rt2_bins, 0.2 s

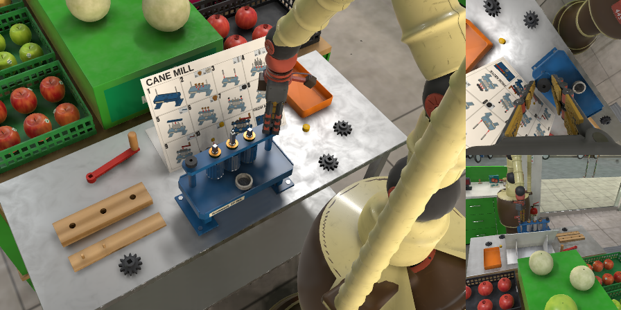R 481 -12 220, 0 0 -100, -77 64 0, 39. Base. Camera -171 591 1233, 48 -36 -80, -56 -83 3

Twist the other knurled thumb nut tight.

0 128 128 128 128 128 218 180 128 128 128
